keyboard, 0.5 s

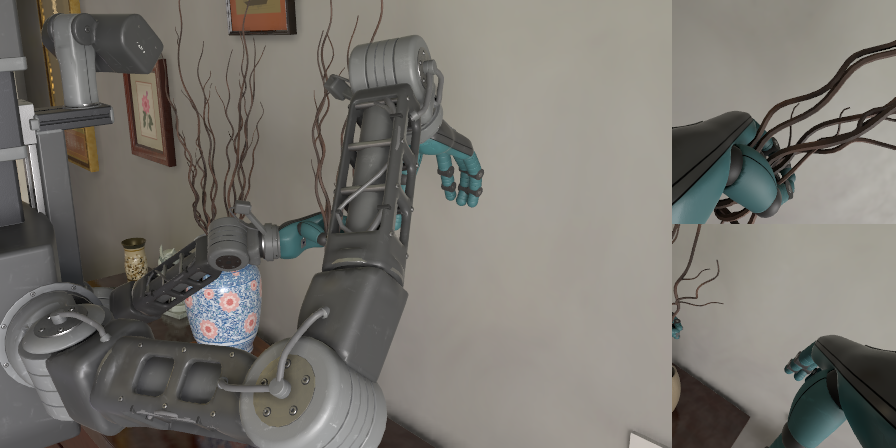R 106 273 947, -7 98 19, 71 -9 70, 96, tips 15 -12 123, 21 106 124, 4 106 125, -13 107 122. L 25 416 1255, 84 11 -53, -54 17 -82, 0, tips 16 -44 120, 21 -53 123, 5 -42 118, -12 -50 119. Base. Camera 1775, -1 30 96, 100 3 0

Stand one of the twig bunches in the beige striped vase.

L> a11 f70 s12 i1 e1 l1
